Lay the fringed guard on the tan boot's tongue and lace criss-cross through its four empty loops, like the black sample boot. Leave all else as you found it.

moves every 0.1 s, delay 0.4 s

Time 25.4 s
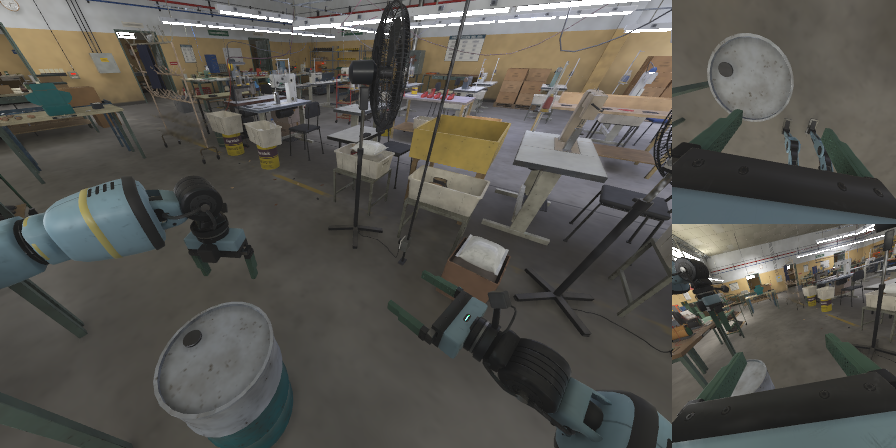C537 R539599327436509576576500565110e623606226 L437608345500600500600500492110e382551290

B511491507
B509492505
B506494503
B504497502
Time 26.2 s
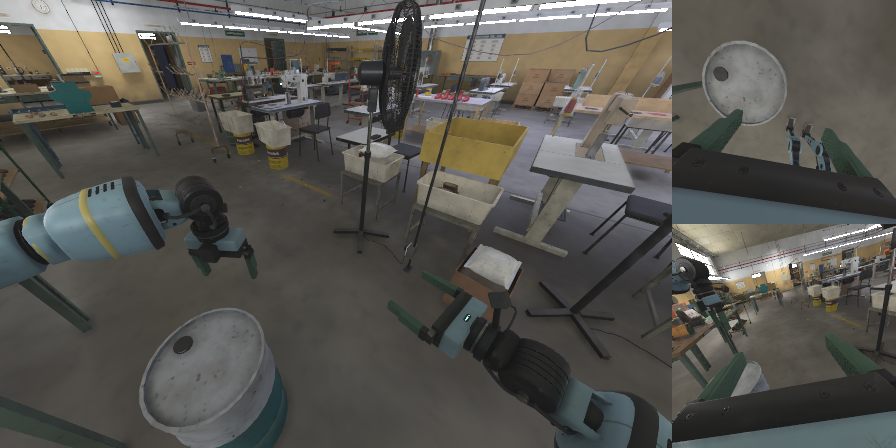C537 R539599327436509576576500565110e623606226 L437608345500600500600500492110e381551290

B505493508
B507492510
B508490512
B510489514
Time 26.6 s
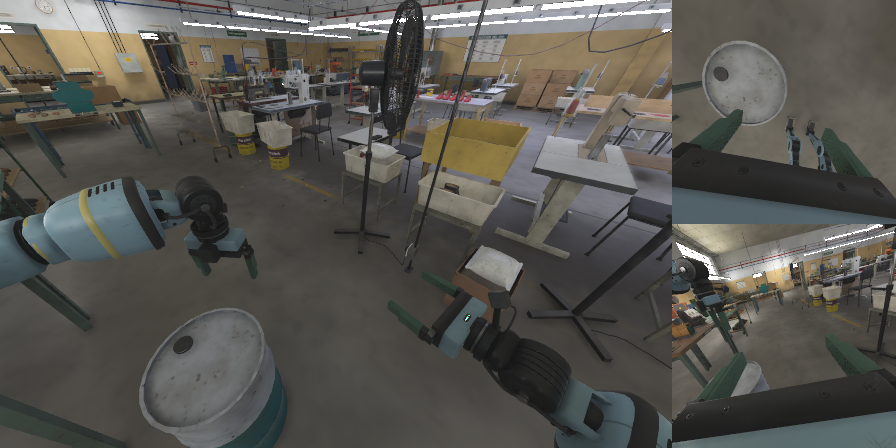C537 R539599327436509576576500565110e624607227 L437608345500600501600500492110e382551290

B511487516
B512485518
B514483521
B515482523
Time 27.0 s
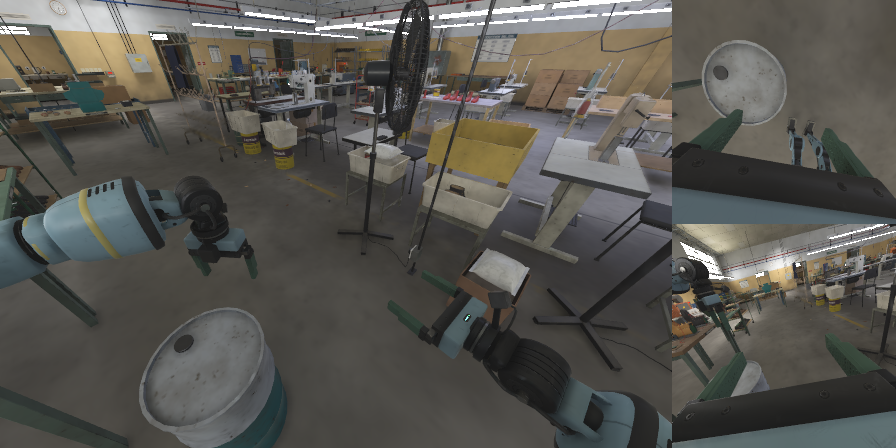C537 R539599327436509576576500565110e623607226 L437608345500600501600500492110e382551290

B516481525
B517479526
B519477528
B521476530
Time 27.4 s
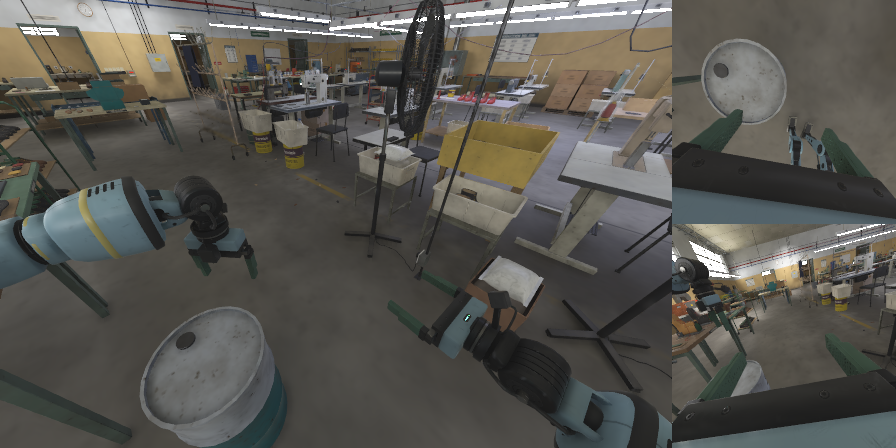C537 R539599327436509576576500565110e623607227 L437608345500600501600500492110e382551290

B522475532
B523473534
B524472535
B525471537
